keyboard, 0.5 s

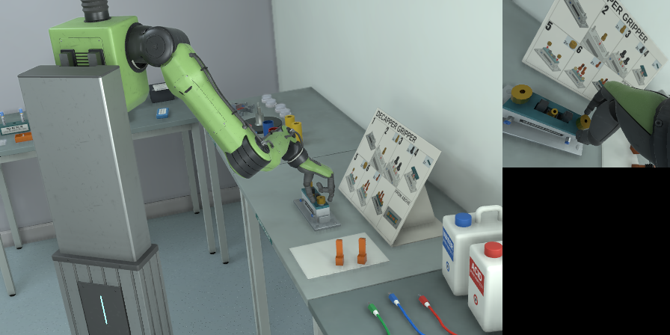R 119 898 1832, 0 100 -9, 100 1 5, 21, tips 15 23 124, 15 73 127, 7 43 74, -10 40 66. Base. Camera 979, -4 39 92, 100 10 0

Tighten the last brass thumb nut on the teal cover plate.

> x21 thumb 0 7 0 index 1 -11 0
